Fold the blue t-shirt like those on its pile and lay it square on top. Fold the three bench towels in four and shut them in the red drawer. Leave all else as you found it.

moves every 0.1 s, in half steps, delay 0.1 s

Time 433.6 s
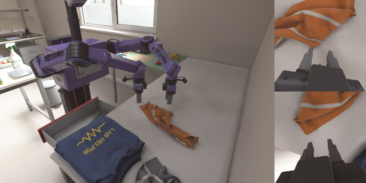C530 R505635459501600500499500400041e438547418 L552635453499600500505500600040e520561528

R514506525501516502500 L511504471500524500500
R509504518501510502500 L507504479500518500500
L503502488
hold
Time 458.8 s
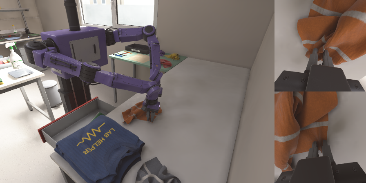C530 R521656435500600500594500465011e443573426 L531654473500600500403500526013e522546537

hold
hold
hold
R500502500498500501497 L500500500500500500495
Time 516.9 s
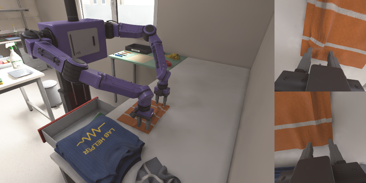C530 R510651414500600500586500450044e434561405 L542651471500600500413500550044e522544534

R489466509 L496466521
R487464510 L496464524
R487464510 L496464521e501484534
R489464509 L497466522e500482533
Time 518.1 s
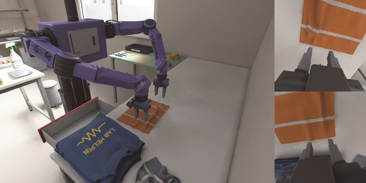C530 R506639416500600500586500450044e431553398 L541639478500600500413500550044e522536545

R503500498500488500500 L481498502500490500500
R506500495500480500500 L467496503500482500500
R509500495500474500500 L455494504500476500500
R509500493500468500500 L442496504500470500500
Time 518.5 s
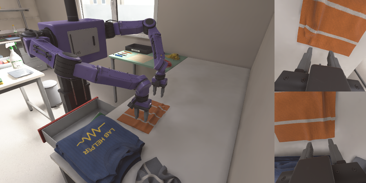C530 R507639416500600500591500459044e431553398 L536638478500600500409500542044e522535545

R512500493500462500500 L434496503500466500500e498486501
R513498490500460500500 L429496500500462500500e499488498
R514498492499458498500 L429496494500462500500
R511500491499460498500 L431498490500462500500
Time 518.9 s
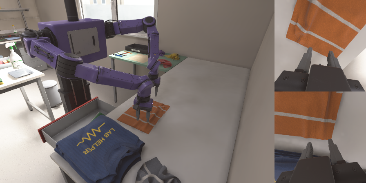C530 R510639414500600500598500482044e432555400 L524637478500600500402500520044e522532545

R509500493500460500500 L435500485501462502500
R509500493500460500500e503514508 L437500481501462502500
R509500495500458500500 L442498474500462500500
R508500494499460498500 L444500470500462500500
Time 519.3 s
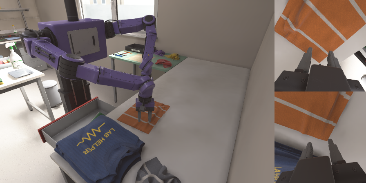C530 R511639413500600500600500507044e433556402 L513637475500600500400500497044e522529539

R506500495499460498500 L446500466500460500500e495494448
R506502495500462500500 L448504462500460500500e493496442
R505506496502460499500 L447506458502460499500e491500436
R506508498502462499500 L446508453502460499500e487502431
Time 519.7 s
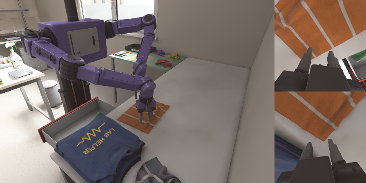C530 R513640413501600500594499535044e433558403 L502638467501600501405501470044e520528529

R506508495500462497500 L445508449502458499500e484502431
R505510496500462497500 L444512447499458498500e480504429
R505512496500462497500 L444514445499458498500e474508421
R505514496502462499500 L442516441500460497500e471508424
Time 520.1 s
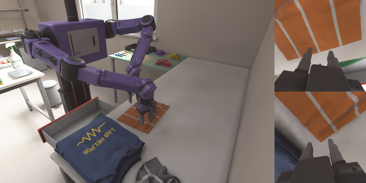C530 R513641412502600501585498553044e433559404 L493640459501600502414502449044e517529516

R505516496502462499500 L441516437502460499500e465516419
R503518498502462499500 L440518435502460499500e461516424
R502516499500462497500 L440520433500460500500e457518425
R502516499499464498500 L447520435499462498500e459524433
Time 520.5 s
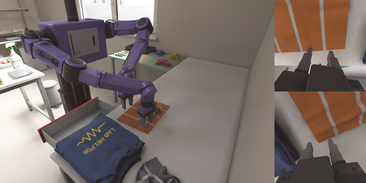C530 R514644411502600502570497572044e434562405 L483643448502600503429504429044e510532501

R502514499499468498500 L452518441499466498500
R500512500500476500500 L463514453499474498500
R500508500502484499500 L473510465500482500500
R500504500502490499500 L486504478500490500500
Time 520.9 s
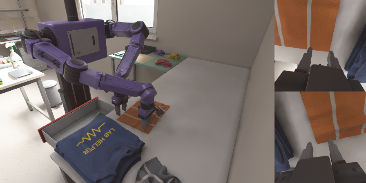C530 R514646411502600503557497582044e434563407 L476646438502600504443504418044e504535492

hold
hold
hold
R500502500 L501504502
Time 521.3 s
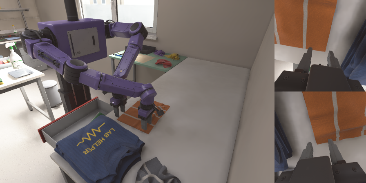C530 R514647411503600503555496583044e434563407 L475646437502600504445504417044e503536491

R500506500 L500506500
R500512500 L500512500500498500500
R501516502 L502516499
R500520503500498500500 L502522499
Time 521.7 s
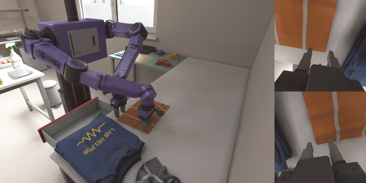C530 R514648411503600503555496583044e434564408 L475648437502600504445504416044e502537491

R498524501 L503524498
R498526501 L503526498500498500500e500524497
R500526500500498500500 L503524498
R501524502 L502522499
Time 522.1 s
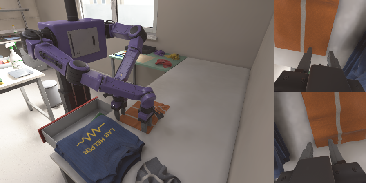C530 R514653411503600503554496584044e435566411 L475653437502600504446504416044e502541490

R501520502 L502520499499498498500
R501516502 L502516499
R500512500 L500512497
R500506500500498500500
